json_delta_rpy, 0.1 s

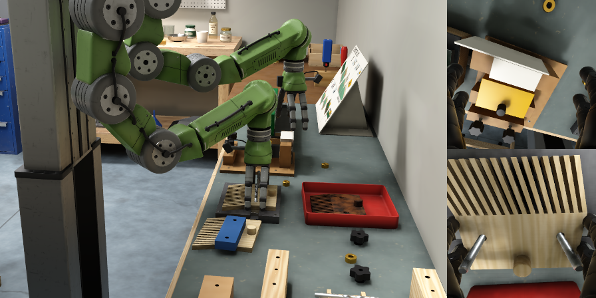R 366 78 33, 0 0 -100, 0 100 0, 126, tips 18 -75 145, 18 75 145, -18 75 145, -18 -75 145. L 443 407 144, 0 0 -100, 32 -95 0, 126, tips 18 74 147, 18 -74 147, -18 -74 147, -18 74 147. Base. Camera 444 -1295 620, -11 94 -32, 99 12 1

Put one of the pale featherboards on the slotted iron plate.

{"right": {"grip": 0.94, "thumb": {"thumb_x": 0.0, "thumb_y": -30.8, "thumb_z": -5.4}, "index": {"index_x": 0.0, "index_y": 47.1, "index_z": -5.0}, "middle": {"middle_x": 0.0, "middle_y": 48.0, "middle_z": -5.0}, "ring": {"ring_x": 0.0, "ring_y": -47.7, "ring_z": -4.4}}}
